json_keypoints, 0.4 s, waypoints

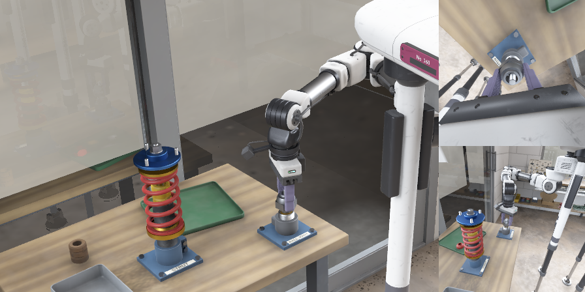R 435 261 95, 0 0 -100, 99 -15 0, 45. Base. Camera -935 875 991, 85 -28 -44, -35 -93 -7
{"arm": {"points": [435.2, 260.7, 215.5, 403.1, 266.0, 95.4, 467.7, 256.3, 95.5]}, "base": [0.0, 0.0, 0.000]}

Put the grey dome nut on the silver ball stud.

{"arm": {"points": [435.5, 261.0, 193.5, 409.0, 265.8, 73.5, 462.8, 257.6, 73.6]}, "base": [-0.2, 0.0, 0.000]}
